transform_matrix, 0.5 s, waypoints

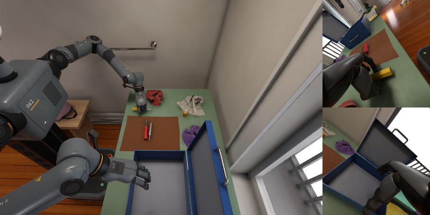R 539 -279 259, 0 0 -100, 100 0 0, 96, tips 17 -13 122, 29 106 123, 6 107 125, -18 107 121. L 479 226 8, 1 0 -100, -29 96 0, 7, tips 17 -29 107, 25 -61 109, 6 -45 63, -14 -43 56. Base. Camera 666 -450 825, -5 65 -76, 100 5 -2
right matrix: 0.000 1.000 -0.001 0.539 1.000 0.000 0.000 -0.279 0.000 -0.001 -1.000 0.259; gripper: 0.096; thumb: 0.017 -0.013 0.122; index: 0.029 0.106 0.123; middle: 0.006 0.107 0.125; ring: -0.018 0.107 0.121
left matrix: -0.958 -0.288 0.007 0.479 -0.288 0.958 0.005 0.226 -0.008 0.003 -1.000 0.008; gripper: 0.007; thumb: 0.017 -0.029 0.107; index: 0.025 -0.061 0.109; middle: 0.006 -0.045 0.063; ring: -0.014 -0.043 0.056
base: 0.000 0.000 0.000

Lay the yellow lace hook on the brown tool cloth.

right matrix: 0.000 1.000 0.000 0.538 1.000 0.000 0.000 -0.279 0.000 0.000 -1.000 0.259
left matrix: -0.958 -0.288 0.007 0.479 -0.288 0.958 0.005 0.225 -0.008 0.002 -1.000 0.029; gripper: 0.000; thumb: 0.018 -0.035 0.105; index: 0.025 -0.055 0.106; ring: -0.013 -0.043 0.056
